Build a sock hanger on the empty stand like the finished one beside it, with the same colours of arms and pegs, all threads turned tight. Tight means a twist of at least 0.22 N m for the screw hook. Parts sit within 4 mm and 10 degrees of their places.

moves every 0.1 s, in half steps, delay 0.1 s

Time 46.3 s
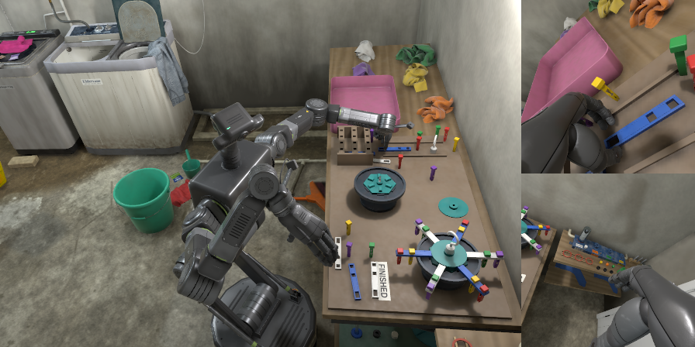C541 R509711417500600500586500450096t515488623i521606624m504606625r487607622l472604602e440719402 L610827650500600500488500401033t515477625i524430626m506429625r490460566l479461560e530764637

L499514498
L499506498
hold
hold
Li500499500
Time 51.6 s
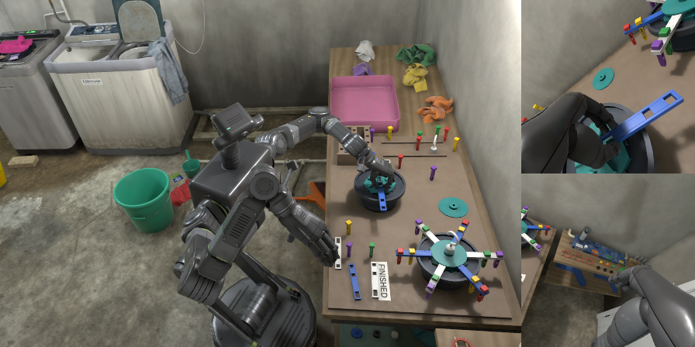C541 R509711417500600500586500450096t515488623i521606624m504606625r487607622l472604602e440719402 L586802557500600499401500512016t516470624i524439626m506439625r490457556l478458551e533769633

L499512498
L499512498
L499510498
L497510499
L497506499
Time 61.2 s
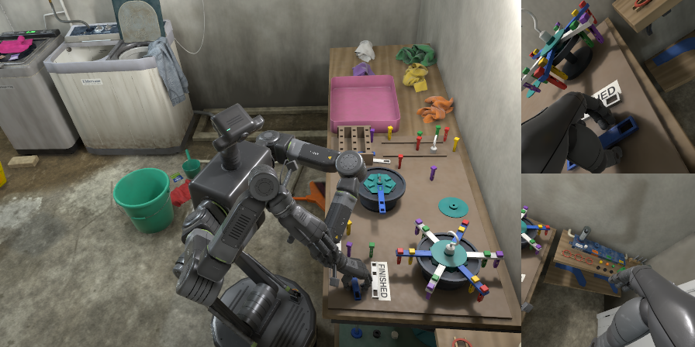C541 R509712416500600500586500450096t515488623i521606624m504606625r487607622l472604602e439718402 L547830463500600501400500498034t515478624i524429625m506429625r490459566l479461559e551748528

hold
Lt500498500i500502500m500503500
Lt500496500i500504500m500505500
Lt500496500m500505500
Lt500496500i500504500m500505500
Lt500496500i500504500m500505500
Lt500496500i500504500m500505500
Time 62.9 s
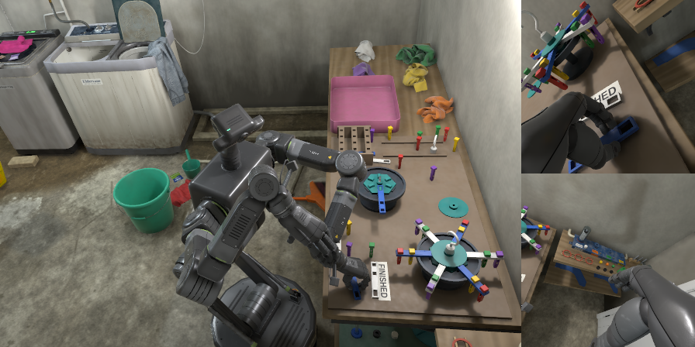C541 R509712416500600500586500450096t515488623i521606624m504606625r487607622l472604602e439718402 L547828464500600501400500498016t515470624i524438625m506439626r490460563l479461557e551747529

L500390506500502500500i498509497r500500497l500500498e502430523
L508394522500506500500l500500498e511432541
Re506508498 L519410546500512500500e518444566
L534436573500520500500r500499497l500499498e532456597
L544460595500528500500e535468621
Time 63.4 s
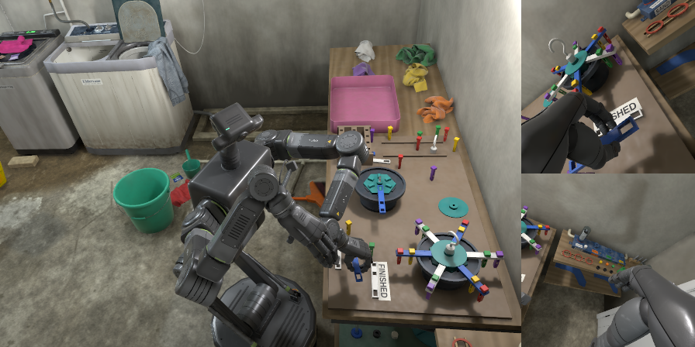C541 R509711416500600500586500450096t515488623i521606624m504606625r487607622l472604602e439718402 L549804467500600500400500502016t515470624i523438625m506439625r490460559l479460553e553731538

L550472605500532500500e532476642
L551474607500532500500e522486650
L551476607500530500500t501480493r499499499l500499499e511496654
L549482608501530502500e498508654
L551486607501532502500e485516659
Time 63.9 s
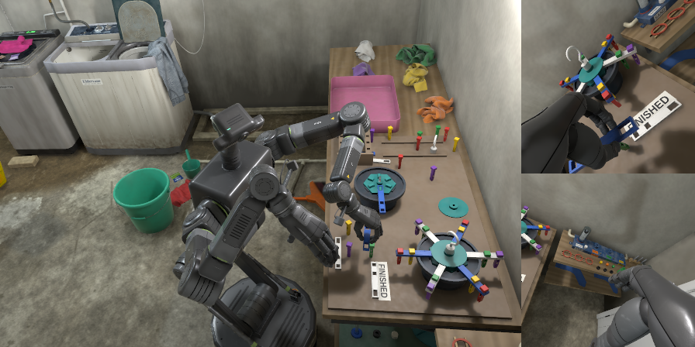C541 R509711417500600500587500450096t515488623i521606624m504606625r487607622l472604602e440719402 L561796492500600500404500528016t515470624i523438625m506439625r490459557l479459552e560726572

L551488607500532500500e471524656
L551490609500532500500e458532650
L551488607502532499500e448538641
L551488607502532499500e440544629
L551490607500532500500e433544613
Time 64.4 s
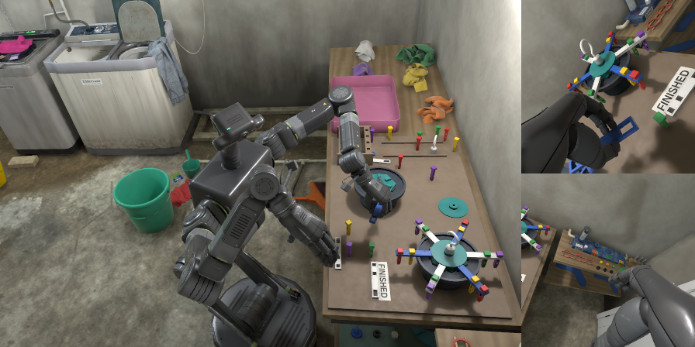C541 R509711417500600500587500450096t515488623i521606624m504606625r487607622l472604602e440719402 L574793518500600500415500553016t515470624i523438625m506439625r490458556l478459551e552733610

L551488607500532500500
L551488607500532500500
L551488607501532497500
L550490605501532497500
L550490605502532499500
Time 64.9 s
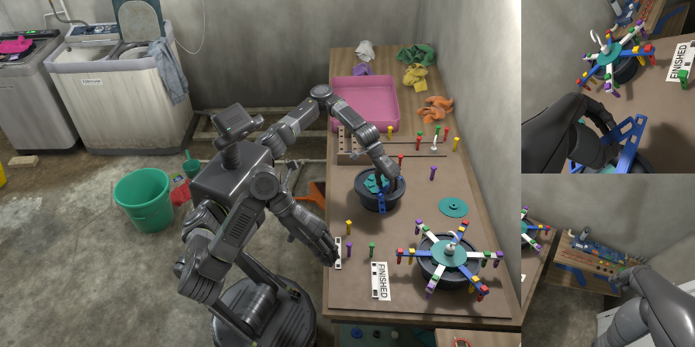C541 R509711417500600500587500450096t515488623i521606624m504606625r487607622l472604602e440719402 L587791545500600500432500574016t515470624i523438625m506439625r490458556l478459551e536744633

L550492605502532499500
L552496604502534499500
L547504598502532499500
L535530570502524499500t500480493m499512494r500499499l500499500
L519554540502514499500
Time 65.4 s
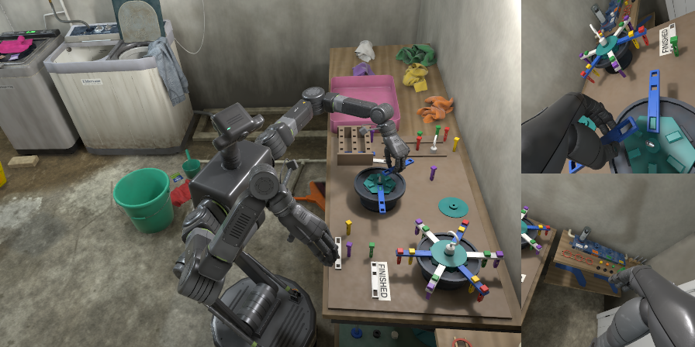C541 R509711417500600500586500450096t515488623i521606624m504606625r487607622l472604602e440719402 L600790571500600500455500589016t515470624i523438625m506439625r490458556l478459551e529749639

L506556515
L499540503
L497522499
L499510496
L499502498
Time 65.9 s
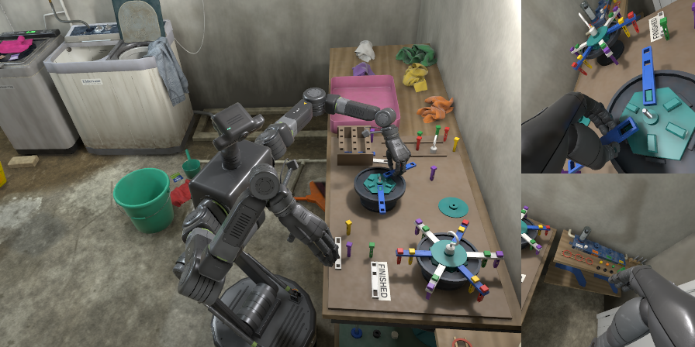C541 R509711417500600500586500450096t515488623i521606624m504606625r487607622l472604602e440719402 L602801577500600500460500592016t514470624i523439625m505439625r490457556l478458551e529750639

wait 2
L497498499
hold
L499498496499502498500
L497500493499506496500
L496504491499506496500
L497506493
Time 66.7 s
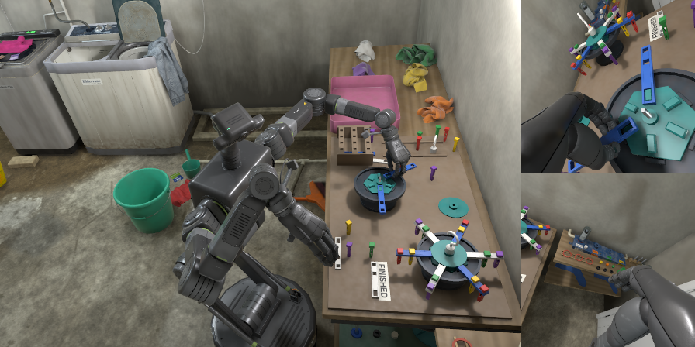C541 R509711417500600500586500450096t515488623i521606624m504606625r487607622l472604602e440719402 L602802576501600500462500592016t514470624i523439625m505439625r490457556l478458551e529750639

L499506496
hold
L500504500
L498506501
L497510499
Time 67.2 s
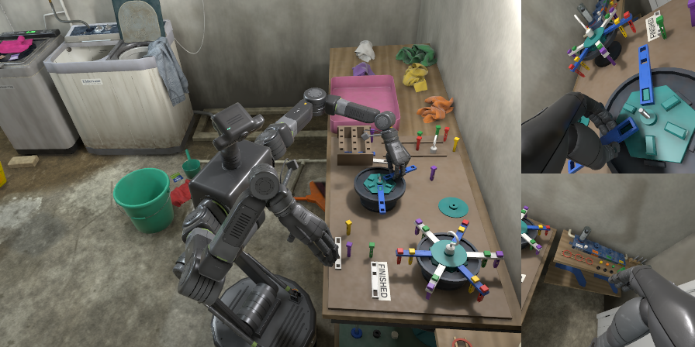C541 R509711417500600500586500450096t515488623i521606624m504606625r487607622l472604602e440719402 L602804575502600500463501593016t514470624i523439625m505439625r490457556l478458551e529750639

L497510499
L499506498
L499502498
hold
hold
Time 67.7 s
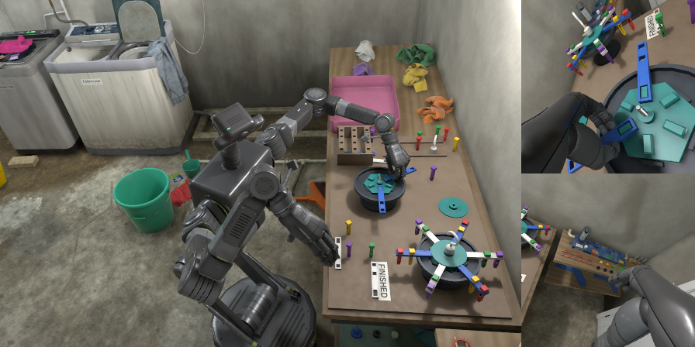C541 R509711417500600500586500450096t515488623i521606624m504606625r487607622l472604602e440719402 L602806575502600500463501593017t514471624i524439625m505439625r490457556l478458551e529751639

Lt500485496i500506499m500509496
Lt500495499i500502500m500503499
L497498499t500501500i500499500m500499500
Lt500501500m500499500
Lt500501500i500498500m500498500
Lt500502500i500497500m500498500
Lt500505500i500494500m500492500r500501501l500501501
Lt501505500i500494500r500501502l500500503
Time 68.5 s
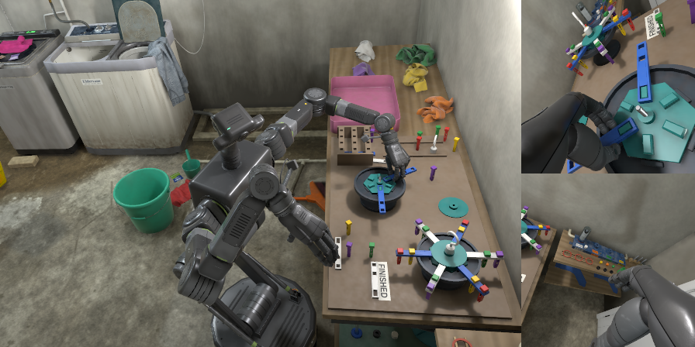C541 R509711417500600500586500450096t515488623i521606624m504606625r487607622l472604602e440719402 L602806575502600500463501593023t514473624i523436625m505436625r490457556l478458551e529751639

Lt501503500i500495500r500502506l500501504
Lm501498500r500501504l501502506
Lr500503504l501502503
L500496500r500502503
L500490500r500501503l500500502
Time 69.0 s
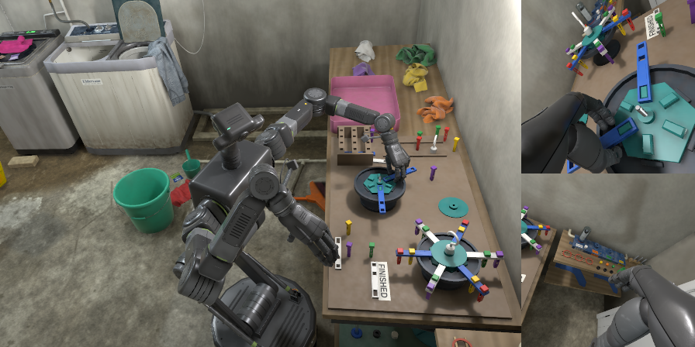C541 R509711417500600500586500450096t515488623i521606624m504606625r487607622l472604602e440719402 L602806575502600500463501593033t515477624i523430625m506429625r490460561l478460557e529751639

L497466499
L493442494502504499500
L476426477502520499500r500499501l501500501
L455428455500540500500r500499501
L437450434500558500500r500499501e520480484
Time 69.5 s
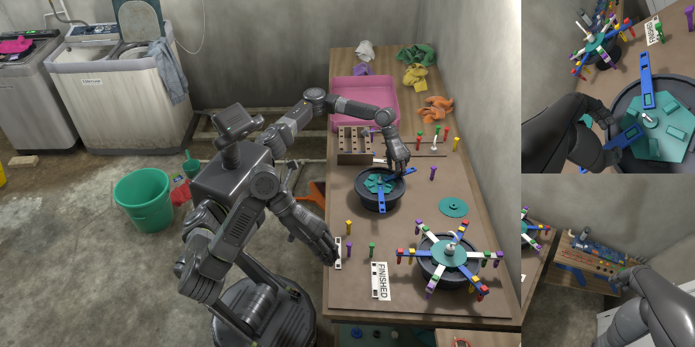C541 R509711417500600500586500450096t515488623i521606624m504606625r487607622l472604602e440719402 L601797574502600500467501595033t515477624i523430625m506429625r490461565l478460559e529750639

Re498498501 L427478425500566500500l500501501e528474477
L421496421501572502500r500500501
L422500422501572502500
L421506421501572502500
L421516421501572502500
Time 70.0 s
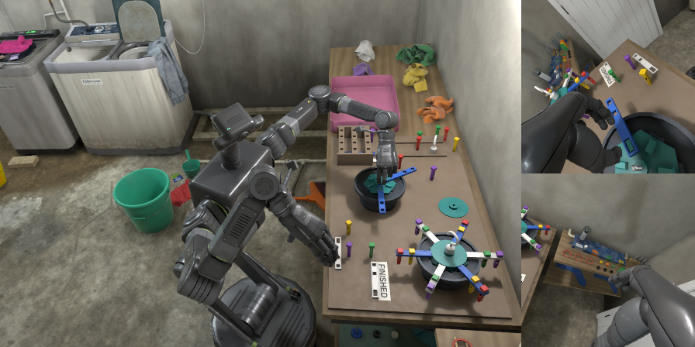C541 R509711417500600500586500450096t515488623i521606624m504606625r487607622l472604602e440718402 L581791554502600499529500596033t515477624i523430625m506429625r490460566l478461560e538743631

L421522421501570502500
L422524422501570502500e553480431
L421524421500572500500e554480422
L422524422500572500500e554478409
L419524421501572502500
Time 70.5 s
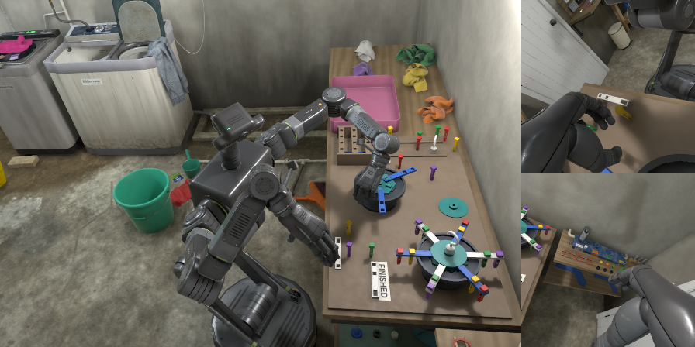C541 R509711417500600500586500450096t515488623i521606624m504606625r487607622l472604602e440718402 L562797535501600499580499560033t515477624i523430625m506429625r490460566l478461560e552738613

L422526422501570502500
L421524421498572501500e543498381
L423528424500570500500e537498375
L433538435500558500500e524508388
L448554451500546500500e517524402
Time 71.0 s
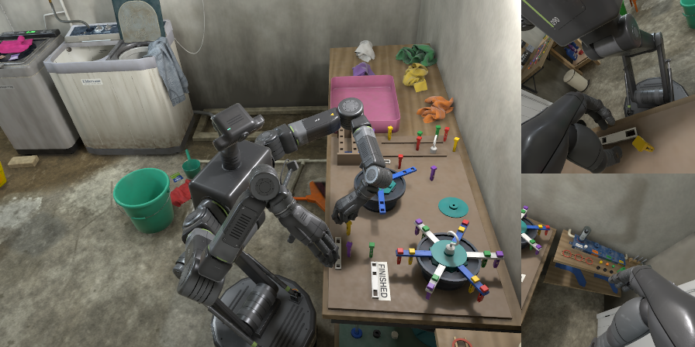C541 R509711417500600500586500450096t515488623i521606624m504606625r487607622l472604602e440719402 L544803517500600500600500509033t515477624i523430625m506429625r490460566l478461560e560737589

L471568474500526500500e510532441
L488572492e506534470
L499560503e504534488
L501542504e502524495
L501524504e501512497
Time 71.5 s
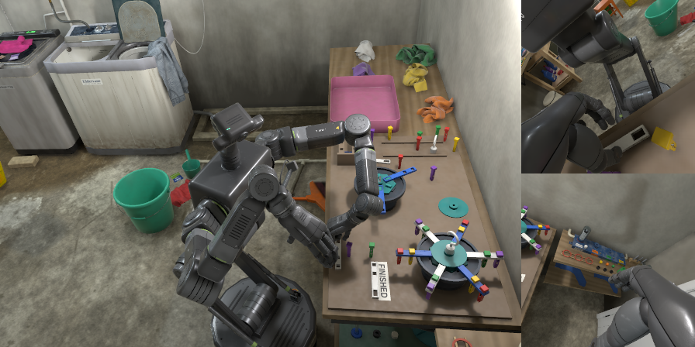C541 R509712416500600500586500450096t515488623i521606624m504606625r487607622l472604602e440718402 L537819510500600500599500487033t515477624i523430625m506429625r490460566l478461560e563744574

L499510503
L498502501
hold
hold
hold
L501516502498500501500
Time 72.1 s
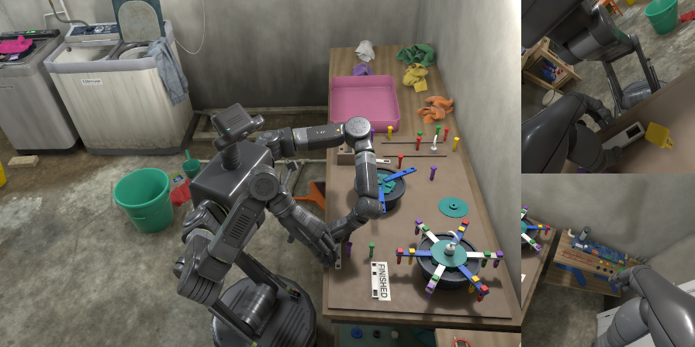C541 R509711416500600500586500450096t515488623i521606624m504606625r487607622l472604602e440718402 L537822510500600500599500487033t515477624i523430625m506429625r490460566l478461560e563746574

L501532504
L501536504
L499526503
L499514503
L499508503
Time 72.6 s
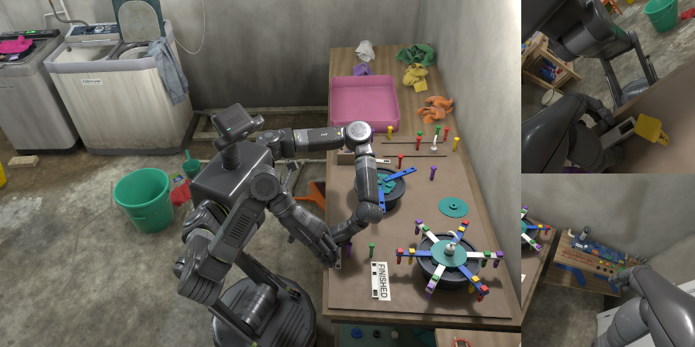C541 R509711416500600500586500450096t515488623i521606624m504606625r487607622l472604602e440718402 L538829510500600499599500487033t515477624i523430625m506429625r490460566l478461560e563750573

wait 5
L498500501
hold
hold
hold
Lt500495500i500504500m500505500
hold
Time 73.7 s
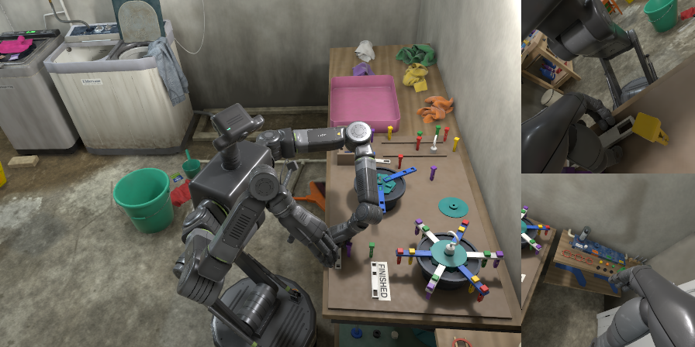C541 R509711416500600500586500450096t515488623i521606624m504606625r487607622l472604602e440718402 L538830510500600499599500487032t515477624i523430625m506430625r490460566l478461560e563751573

Li500504500m500505500
Lt500495500i500504500m500505500
Lt500495500i500504500m500505500
L499500503500500500500t500495500i500504500m500505500
Lt500494500i500504500m500505500
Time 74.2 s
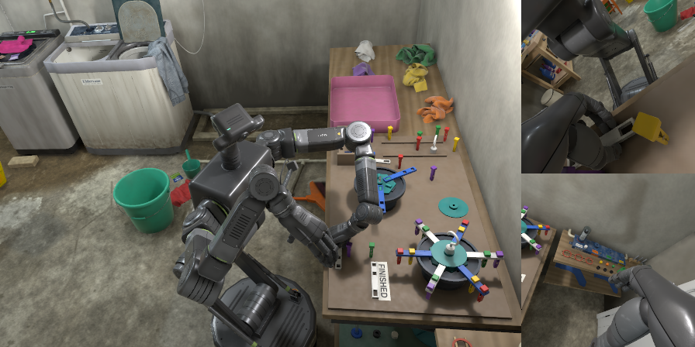C541 R509711416500600500587500450096t515488623i521606624m504606625r487607622l472604602e440718402 L538830510500600499599500487020t515473625i523437625m506438626r490460566l478461560e563751573

Lt500499499i500504500m500500499
Li500505500m500500499
Lt500489497i500503499m500505498r500500499l501500499
Lt501480495i499505498m499509497r500500497l501500497
Lt502474492i498508496m499511496
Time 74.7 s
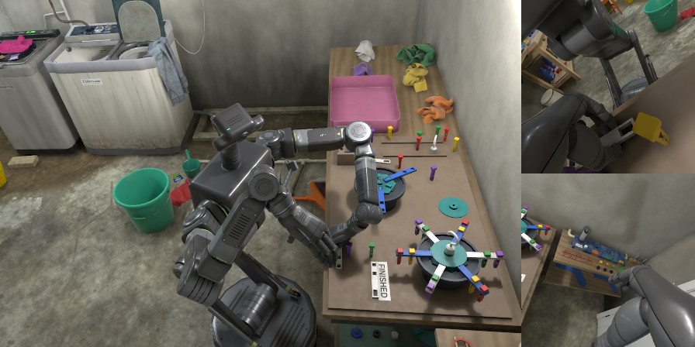C541 R509711416500600500586500450096t515488623i521606624m504606625r487607622l472604602e440718402 L538830510500600499599500487018t515472624i524439625m507439625r490460566l479461559e563751573

L499484503i498509496m499511495r500500497l501500497
L497454503t502477492r500500497l501500497e499474509
L498420501t502478493i499510497m500512495e497452510
L498396501r500500497l500500498e496446517
L508392510500496500500r500500497l500500498e493450528
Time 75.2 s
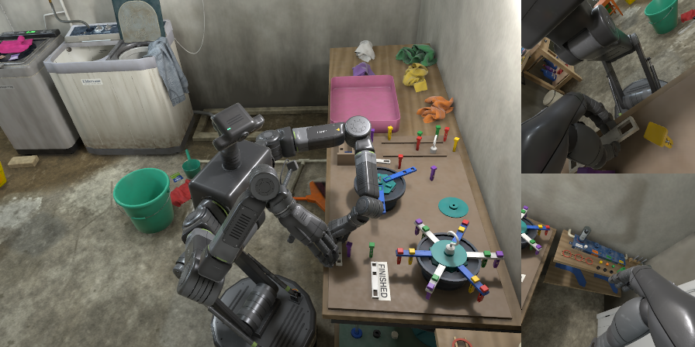C541 R509711417500600500587500450096t515488623i521606624m504606625r487607622l472604602e440718402 L538819510500600499599499487016t515470624i523439625m507439625r490460561l479461555e563746575

L524402523500488500500e491454544
L549424539500476500500r500499498l500499498
L570452557500466500500
L586470570500458500500
L589476573500456500500r500499499l500499499e477500586
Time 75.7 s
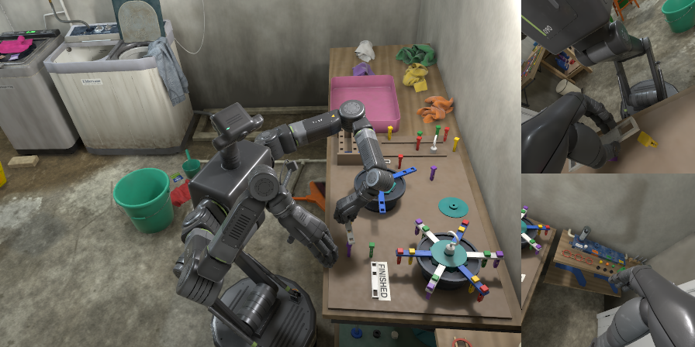C541 R509712416500600500586500450096t515488623i521606624m504606625r487607622l472604602e439718402 L549800519501600499600499506016t515470624i524439625m507439625r490460558l479460552e561737588

L589476573500456500500e476498573
L589478571502456499500e475500565
L589480571502456499500r499499499l500499499e477508558
L587484572502456499500e481510546
L589484571500458500500e481504539
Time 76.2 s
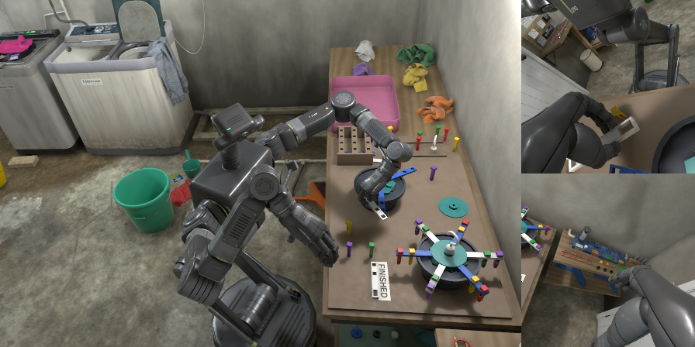C541 R509711417500600500586500450096t515488623i521606624m504606625r487607622l472604602e440719402 L571795537500600499590500543016t515470624i524439625m507439625r490459557l478459551e555738606

L589486573500456500500r500498499e485502529
L589488571501456497500
L589492571501456497500
L579504562501462497500
L555530545500472500500
